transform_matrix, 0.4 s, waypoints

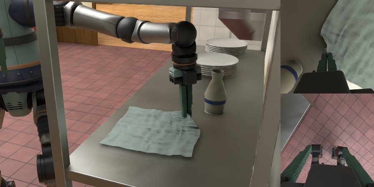R 408 43 173, 0 0 -100, 0 -100 0, 80. L 498 583 36, 5 7 -100, 9 -99 -7, 3. Camera 1262 288 432, -90 19 -38, 20 98 0
right matrix: 1.000 -0.001 0.001 0.408 -0.001 -1.000 0.000 0.043 0.001 0.000 -1.000 0.173; gripper: 0.080
left matrix: 0.994 0.092 0.052 0.498 0.088 -0.993 0.074 0.583 0.059 -0.069 -0.996 0.036; gripper: 0.003

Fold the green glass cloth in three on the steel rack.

right matrix: 1.000 -0.001 0.000 0.408 -0.001 -1.000 0.000 0.043 0.000 0.000 -1.000 0.173
left matrix: 0.983 -0.180 0.023 0.503 -0.181 -0.969 0.166 0.558 -0.008 -0.167 -0.986 0.046; gripper: 0.005
